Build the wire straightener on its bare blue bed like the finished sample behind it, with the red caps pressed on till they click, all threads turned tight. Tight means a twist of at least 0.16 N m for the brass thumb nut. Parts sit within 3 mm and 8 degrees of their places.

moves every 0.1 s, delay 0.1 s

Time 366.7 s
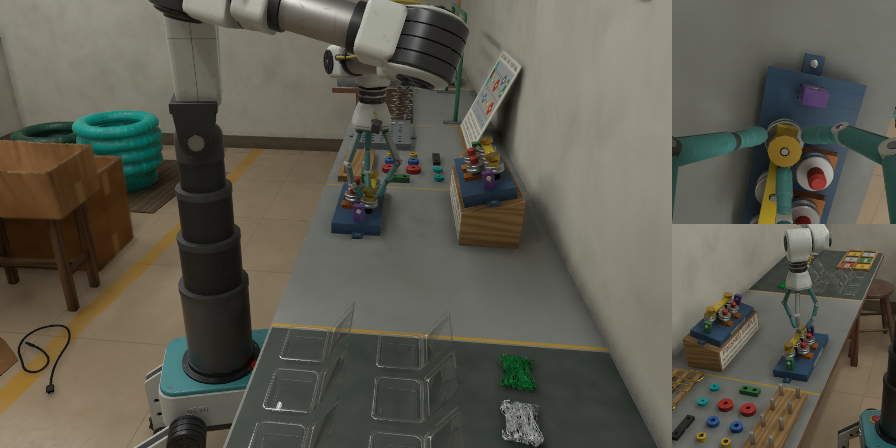C525 R517618541500600500403500525035t500476699i521512700m479512699e528526452

R499499501499425500500
R499499500499425500500
R499499501500424500500
R499499501500428500500e504478504
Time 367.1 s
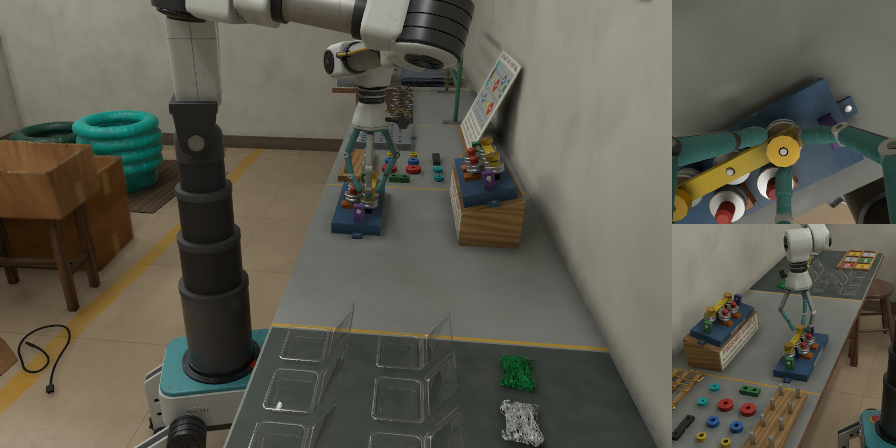C525 R517618541500600499419500441035t500476699i521512700m479512699e530520454

R499499501500448500500
hold
hold
R499499500
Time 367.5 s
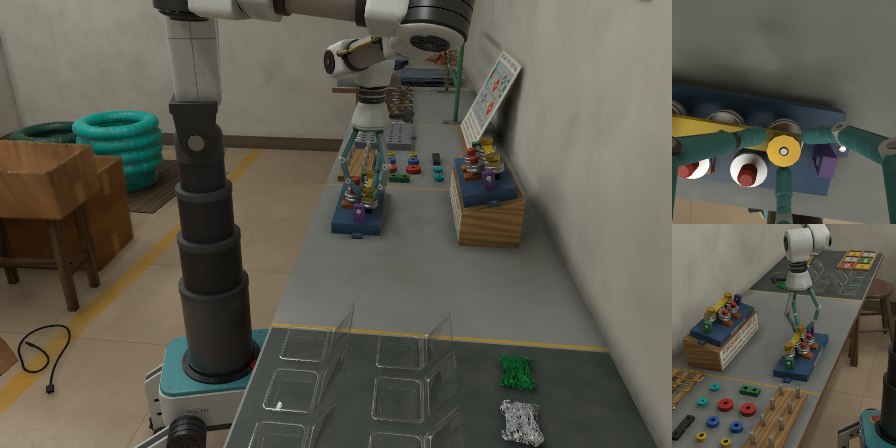C525 R517618541500600500453500412035t500476699i521512700m479512699e531515456

hold
hold
R499499501500502500500t500504501i496497500m503498501
R499499501500503500500
R499499501500504500500t500505500i496497500m504498500
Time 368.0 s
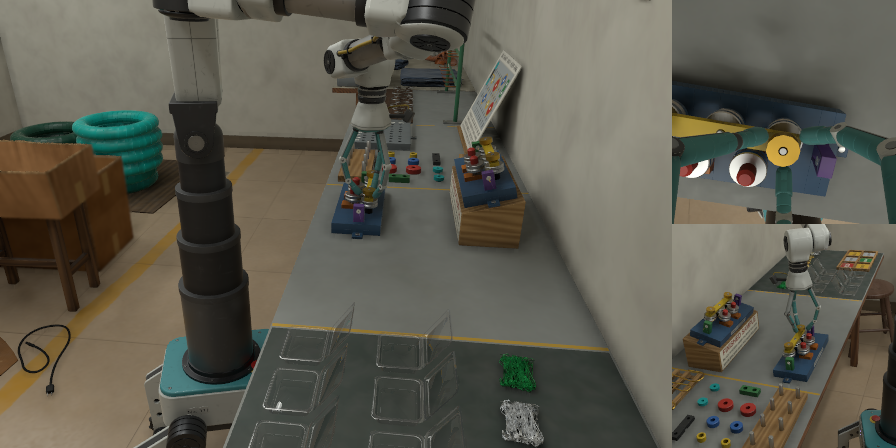C525 R517618541500600500452500412029t500479700i518510700m481511700e531516456

R499499501500505500500t500504499i497498499m504498499
R498499500500505500500t500509497i490494496m510494496
R498499500500509500500t500512496i486492495m514492495
R498499500500528500500
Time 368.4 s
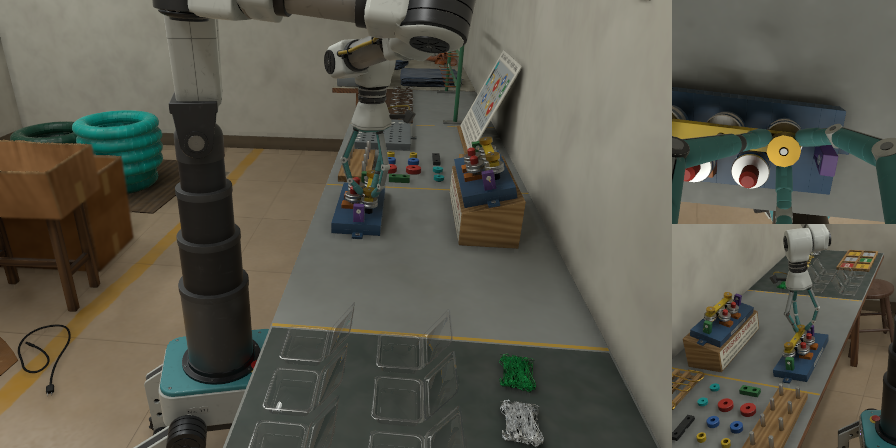C525 R517618541500600500446500416024t500481699i516508699m484509699e531516455

R498499501500550500500t500513495i484492494m515491494
R499499501500567500500t500514495i482493493m515490494
R499499500500573500500t500516495i479492492m517488493
R499499500500575500500t500519493i474489489m522485490e494520492
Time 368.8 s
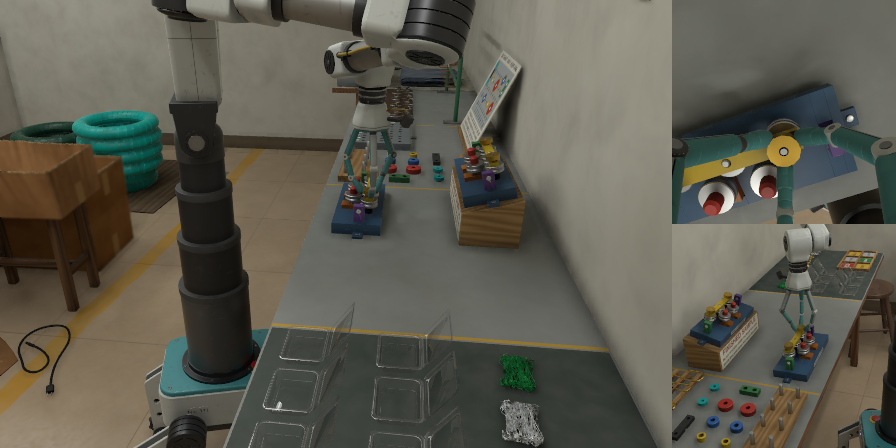C525 R517618541499600500406500466023t500482699i516507699m485510699e530522453

R499499501500575499500t500520493i473488489m524484489
R499498501500576500500
R499498501500576500500t500520493i472488489m525483489
R499498501500576500500
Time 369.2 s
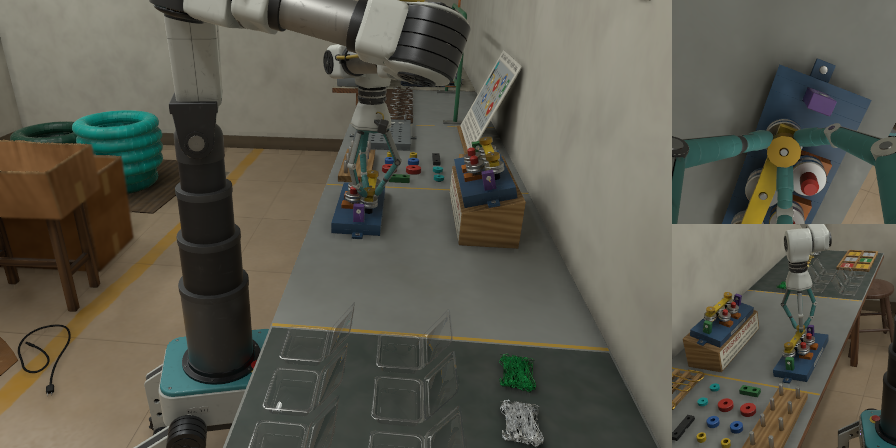C525 R517619541499600500413499550022t500483698i515507698m485510699e527529451

R499499501500575500500e493519495
R499499501500575500500
R499498501500575500500
R499499501500576500500t500519494i473489489m524483489
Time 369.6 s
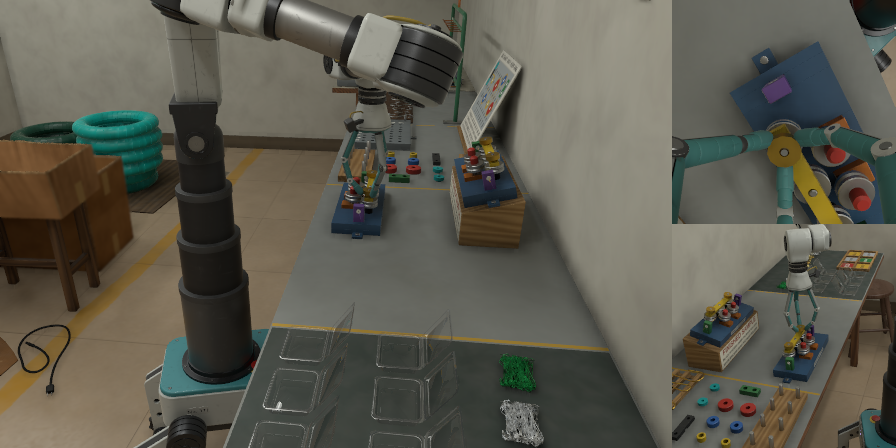C525 R517619541499600500483500598022t500483698i515508699m485510699e525536450

R499499501500576500500
R500499501500576500500e490521496
R500498501500576500500
R500498501500575500500i473490489m523483489
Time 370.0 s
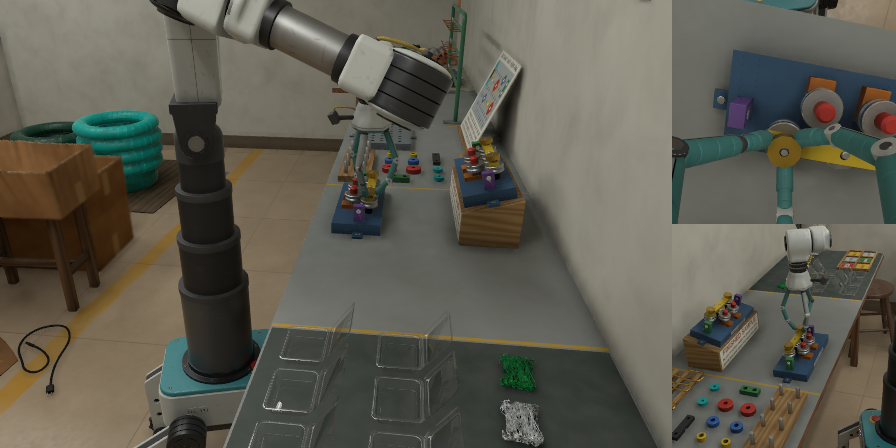C525 R517619541499600501565500576022t500483698i515508699m485510699e522544449

R500499500499573500500
R500499500500563500500
R499499500500551499500e492514498
R499498500500541499500
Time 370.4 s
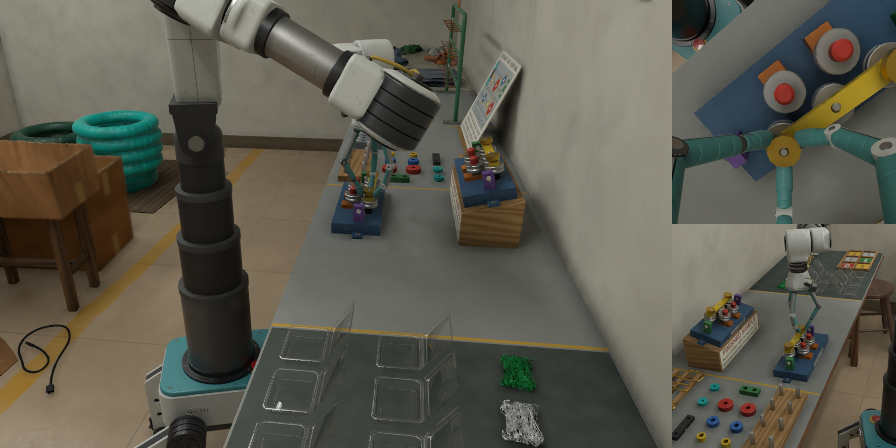C525 R517619541500600501599500511022t500482698i515508698m485509698e518551449

R499498500500537500500
R499498500500536500500t500518494i472492489m522483490
R499499500500536500500
R499499500500536500500i471495489m519481490
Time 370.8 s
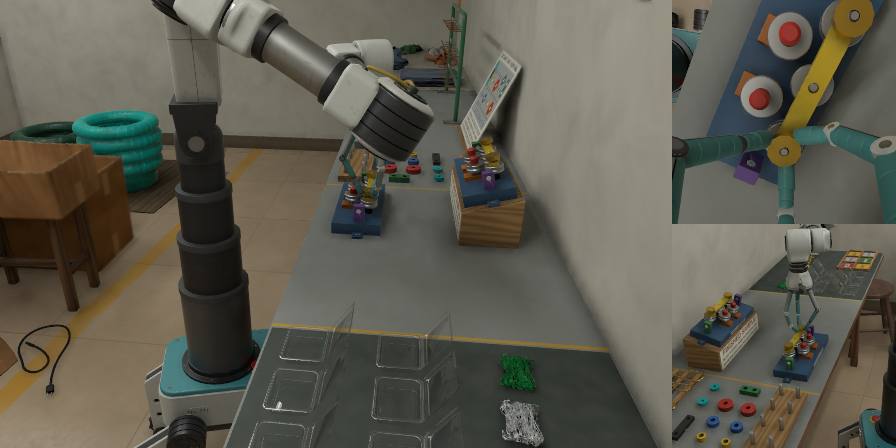C525 R517619541500600501595500468022t500483698i517506698m486512698e516555450

R499498500499536500500
R499498500500536500500i470498490m517478491e493509500
R499498500500536500500t500517495i469500490m516477491
R499499500500536500500i469502490m514475491
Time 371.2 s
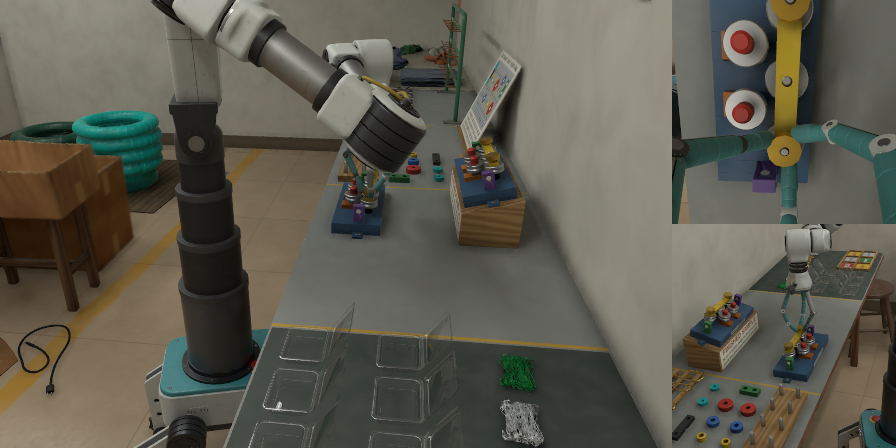C525 R517619541500600501574501433022t500483698i517504698m488513698e514559450

R499499500500535500500t501516495i469503490
R499499499499525500500t501515495i470505491m512473491
Rt501514496i472506492m509472492
Rt501514496i474508493m508472492
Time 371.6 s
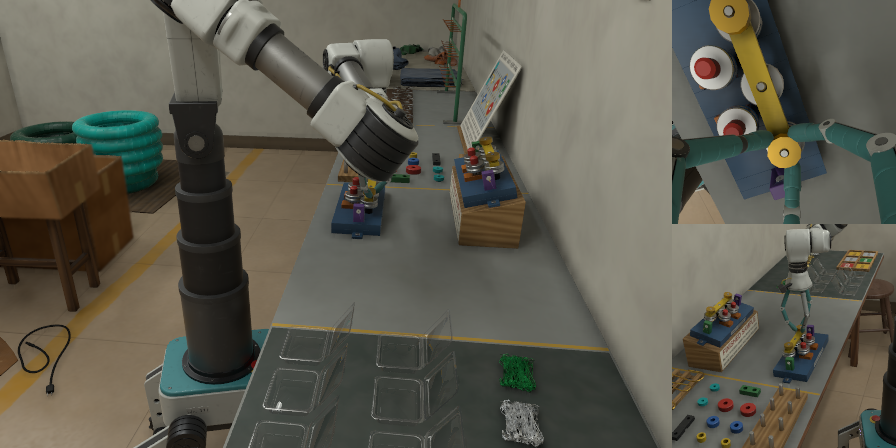C525 R518619541500600500550500414021t500481699i512508698m488514698e512562451

Rt501515496i480501494m508475493
R496499500500501500500t501515495i482499494
Rt501515495i483499494m508476493
Rt501514496i484499495m507477494
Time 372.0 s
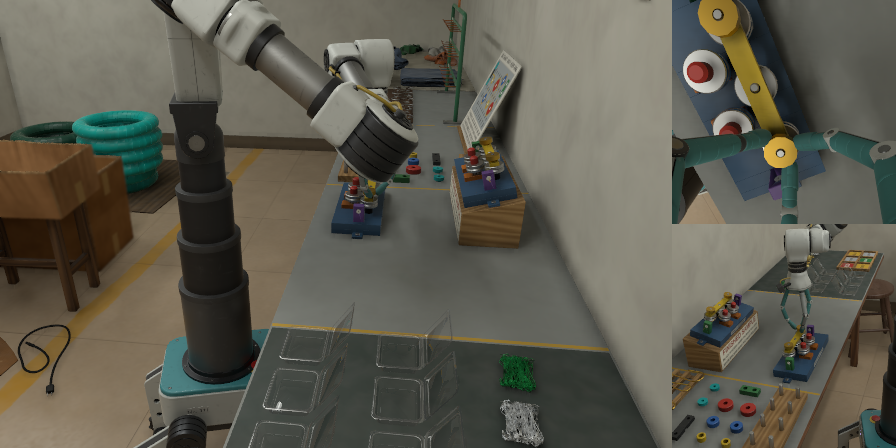C525 R518619541500600501549500413022t500481699i512509698m488513698e511562451

Rt500507498i492500498m505491498
R496498500t500501500i500501500m501500500
R496493500499499500500t500499500i501501500m499500500
R496483500499497500500t500499500m498500500
R497470501500489500500t500499500i500501500m497500500
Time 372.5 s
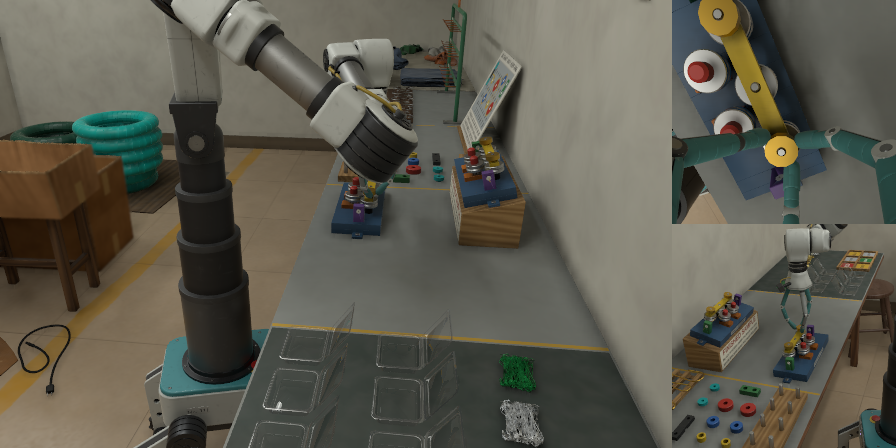C525 R517618541500600500549500413026t500478700i515510699m487515699e512562451

R498458501500476500500t500498500i500501500m497501500e522466500
R499451501500463500500t500492500i509504500m491502500e533441497
R499450501499455500500t500487500i515507501m486504501e536429496
R499451501499453500500t500484500i518508501m483505501e531426496
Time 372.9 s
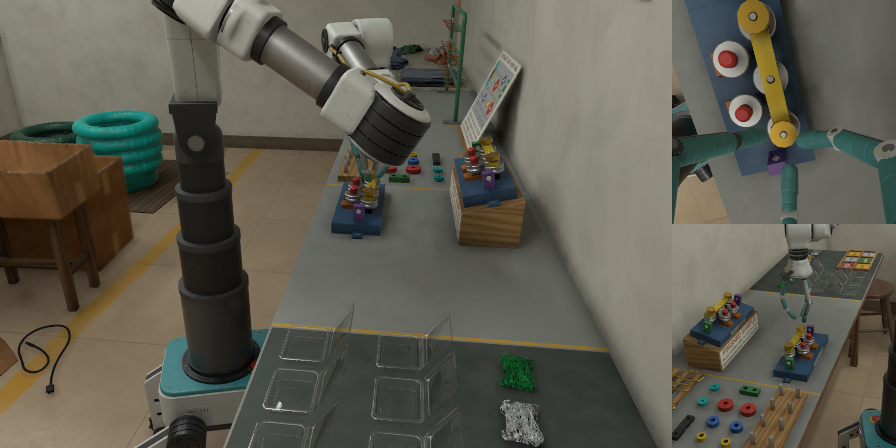C525 R517604541501600500572500430038t500472700i520513699m480516699e521547451

R498451500499453501500t500484500i517509501m483507501e522438497
R498454500500459501500t500484500i516508500m484507500e514452498
R498461501500469501500t500490500e508469499
R499473501500481500500t500496500e504482499
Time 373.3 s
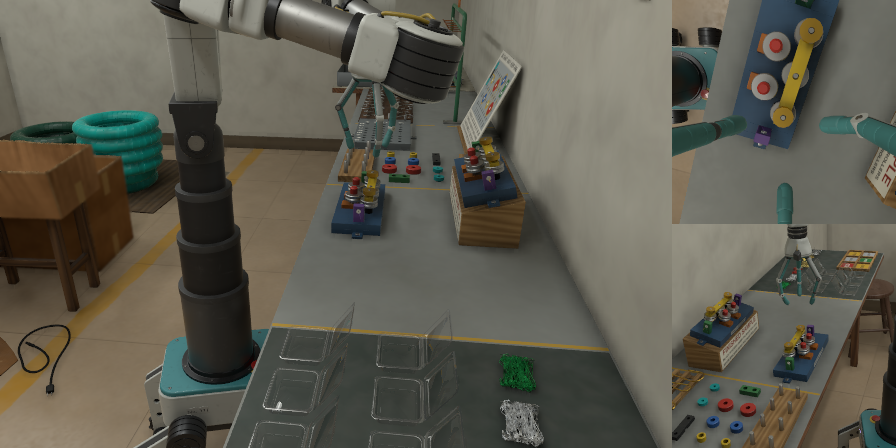C525 R517588541500600500597500475084t500450700i542524700m458524700e527529451

Re502490499
hold
hold
hold
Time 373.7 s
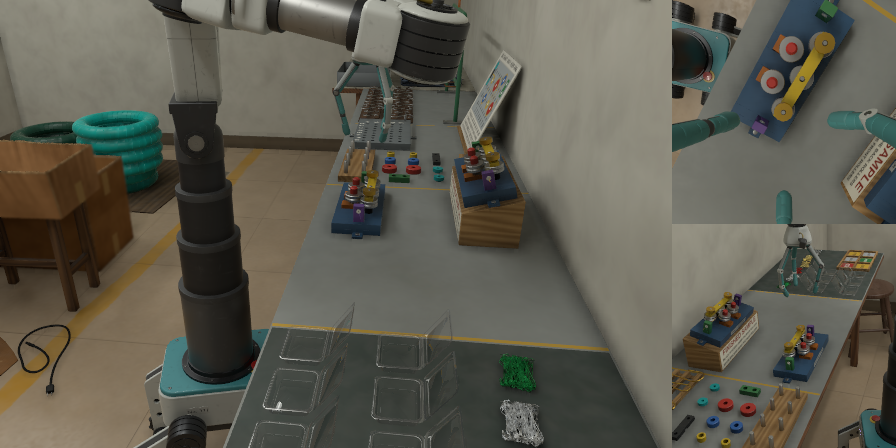C525 R517584541500600500599500487089t500449700i544525700m456526700e528526451

hold
hold
hold
R498499501
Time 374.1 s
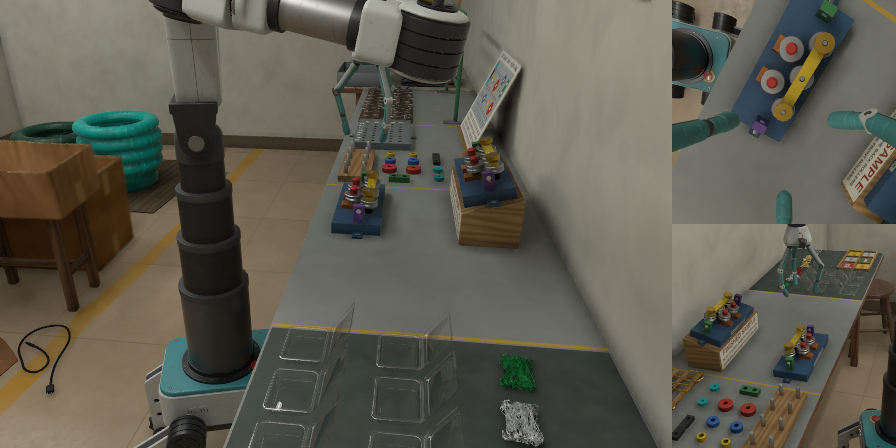C525 R517584541500600500599500487089t500449700i544525700m456526700e528526451

hold
hold
hold
hold
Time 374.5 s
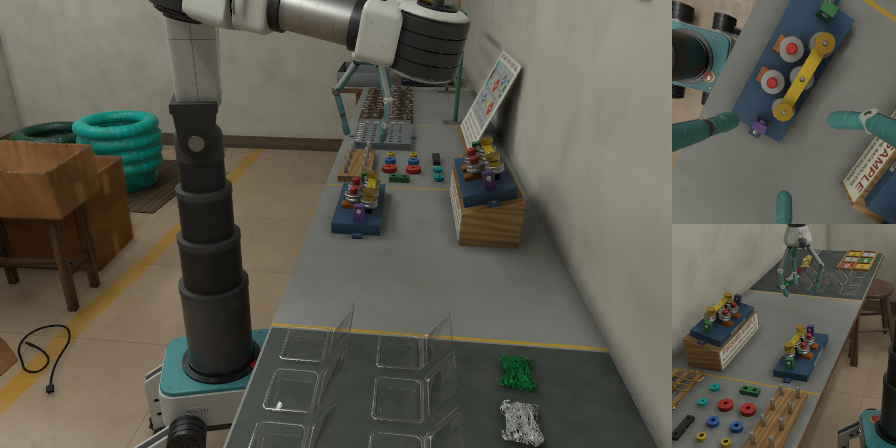C525 R517584541500600500599500487089t500449700i544525700m456526700e528526451

done
